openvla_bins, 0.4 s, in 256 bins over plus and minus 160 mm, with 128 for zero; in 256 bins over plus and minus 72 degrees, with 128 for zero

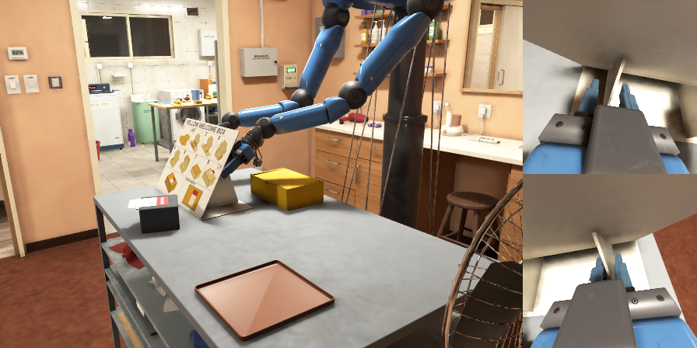R -271 -58 1592, -67 69 -27, -54 -20 82, 20. L -136 -6 1386, -67 69 -26, -54 -21 82, 40. Base. Camera 1316, -3 -96 -26

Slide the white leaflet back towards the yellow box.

128 128 128 128 128 128 3 128 128 128 128 128 128 1 128 128 128
